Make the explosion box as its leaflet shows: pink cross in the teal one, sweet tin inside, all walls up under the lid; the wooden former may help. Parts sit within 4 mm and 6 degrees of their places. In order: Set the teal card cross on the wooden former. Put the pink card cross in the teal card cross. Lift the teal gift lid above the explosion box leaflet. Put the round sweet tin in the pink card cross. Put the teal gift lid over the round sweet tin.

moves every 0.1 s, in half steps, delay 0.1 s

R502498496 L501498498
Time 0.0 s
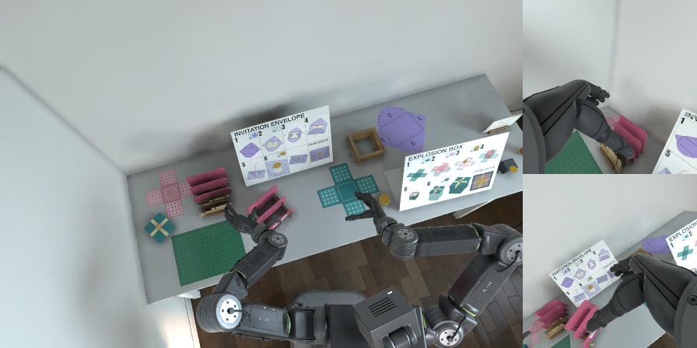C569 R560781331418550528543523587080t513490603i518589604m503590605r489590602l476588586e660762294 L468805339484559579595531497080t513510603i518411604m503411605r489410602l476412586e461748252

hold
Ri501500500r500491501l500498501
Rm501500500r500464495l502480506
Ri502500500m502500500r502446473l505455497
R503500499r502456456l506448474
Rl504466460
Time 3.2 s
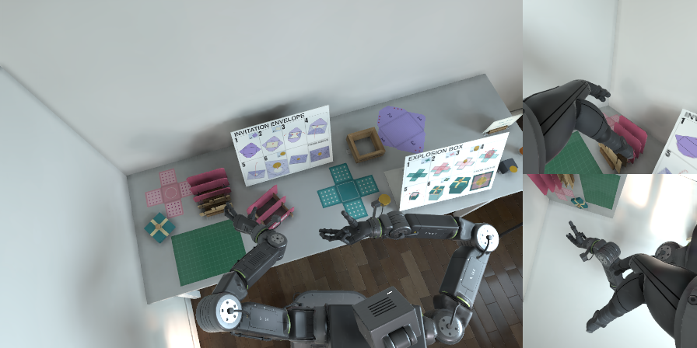C569 R545768323433439542428538441080t513489603i520589604m505590605r491533556l482533550e661811306 L468805339484559579595531497080t513511603i520411604m505411605r491466556l482467551e461748252

R634676725275552604500e499670445
R634754683284558588500e497656434
R621800620297558572500e496638425 L502498496
R605812550315556555500e495616424
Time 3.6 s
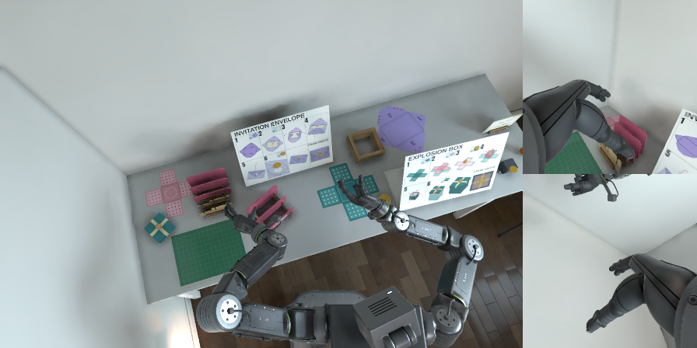C569 R570805363476526594428430501080t513489603i520589604m505590605r491533556l482533550e662836296 L468805339484559579595531497080t513511603i520411604m505411605r491466556l482467551e461748252

R584792491338550541500e496594427
R566750451362542529500e497574434
R548696436390532519500e498554447
R532636439420522510500e498536462
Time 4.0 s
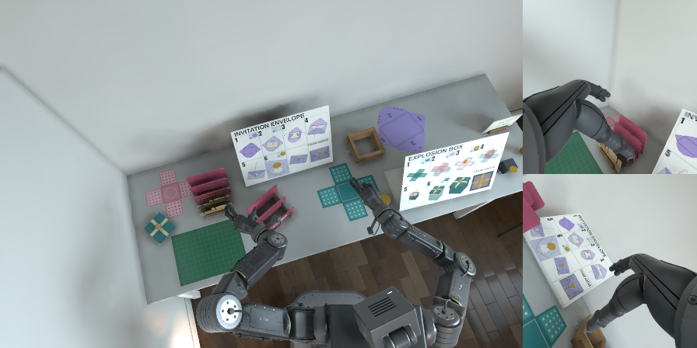C569 R581847360483582555449445566080t513489603i520589604m505590605r491533556l482533550e662850284 L468805338484559579595531497080t513511603i520411604m505411605r491466556l482467551e461748251

R519580458450512505500e498518480
hold
R504512491
R502502496498502499500
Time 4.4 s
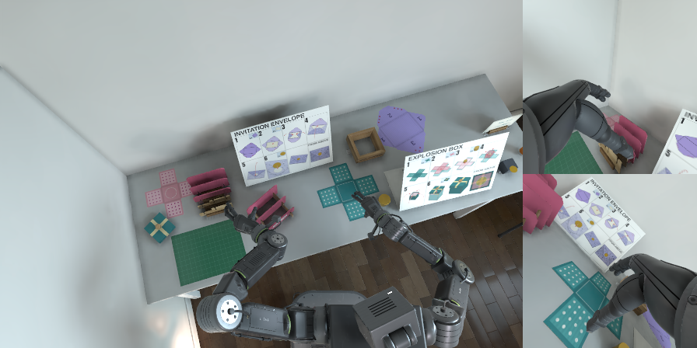C569 R585861353483594531456465583080t513489603i520589604m505590605r491533556l482533550e662853281 L468805338483559579595531497080t513511603i520411604m505411605r491466556l482467551e461748252

hold
hold
hold
L501502498499500497500
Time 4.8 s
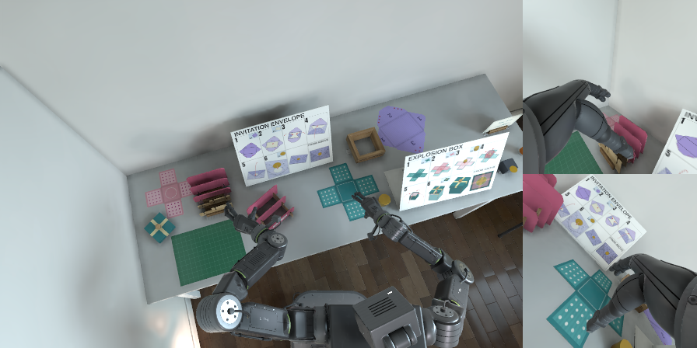C569 R585861353484594530456466583080t513489603i520589604m505590605r491533556l482533550e662853281 L468805338484559579595531497080t513511603i520411604m505411605r491466556l482467551e461748252

L497512497498496490500
L489530495495492476500
L485550494492488458500
L485572494489484437500
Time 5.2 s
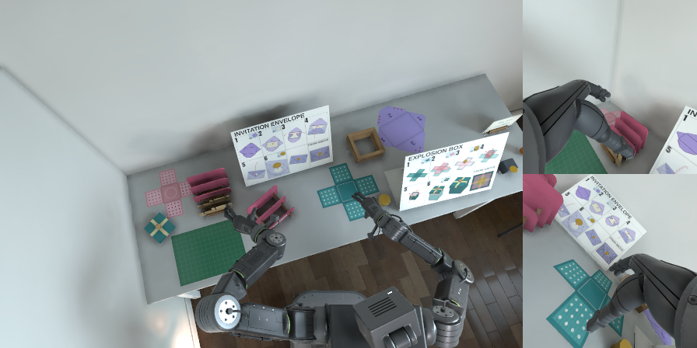C569 R585861353484594530456466583080t513489603i520589604m505590605r491533556l482533550e662853282 L467809338488562577598520500080t513511603i520411604m505411605r491466556l482467551e458751251

L494592493486480418500
L512608496486478399500
L538614503487476380500
L567612510488474361500e438630494
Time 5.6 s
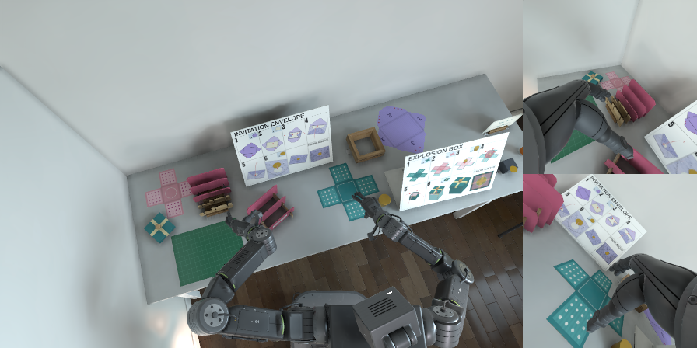C569 R585861353484594530456466583080t513489603i520589604m505590605r491533556l482533550e662853281 L469826338514567573594467512080t513511603i520411604m505411605r491466556l482467551e448766249

L599596524493472345500e447644502
L625570539494468333500e457662510
L639534557496464321500e471680523
L639500577496460312500e490694530
